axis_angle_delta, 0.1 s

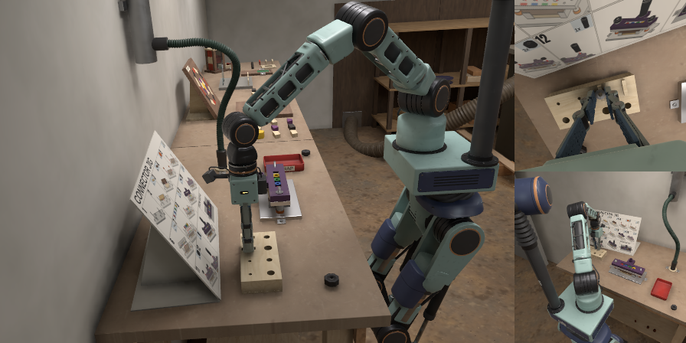R 537 286 920, 0 0 -100, 1 -100 0, 21. Base. Camera 515 1208 1503, -1 -92 -40, -100 3 -5

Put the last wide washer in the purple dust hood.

position: 0.0 -0.1 0.5; gripper: 1.8
